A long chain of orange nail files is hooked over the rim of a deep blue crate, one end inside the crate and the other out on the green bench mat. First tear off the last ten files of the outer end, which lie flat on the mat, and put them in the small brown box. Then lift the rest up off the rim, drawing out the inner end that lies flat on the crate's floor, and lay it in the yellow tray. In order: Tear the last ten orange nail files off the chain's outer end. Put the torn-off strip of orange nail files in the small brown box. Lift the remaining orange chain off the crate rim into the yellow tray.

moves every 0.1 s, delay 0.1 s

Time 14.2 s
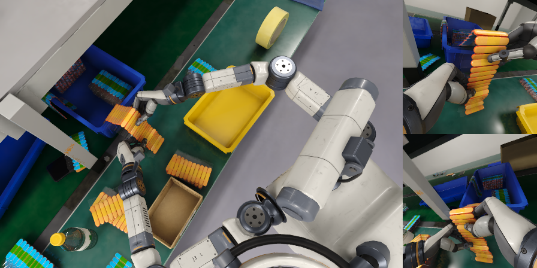C570 R445701335451558435420500560000t515540624i522551626m505554625r487549622l473549609e555678365 L444727327538564567587500451000t516459623i517446625m504448624r487453621l473450609e473682223

R500490503
R500492503 L500504499
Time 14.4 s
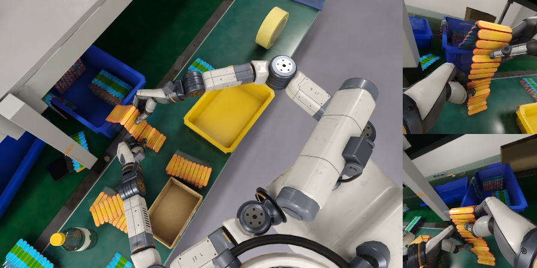C570 R445700335450557435420500560000t515540624i522551626m505554625r487548622l473549609e555678365 L444727327538564567587500451000t516459623i518446626m504448624r487453621l473450609e473682223

R500494502
R500496500 Lt501476489i500521490
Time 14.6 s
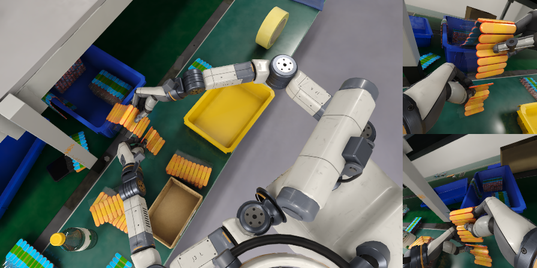C570 R445698336450557435420500561000t515540624i522552626m505554625r488543620l473549609e555677365 L444728327538564567587500451000t516459623i519446626m504448624r488453621l473450609e473682223

hold
L500500500
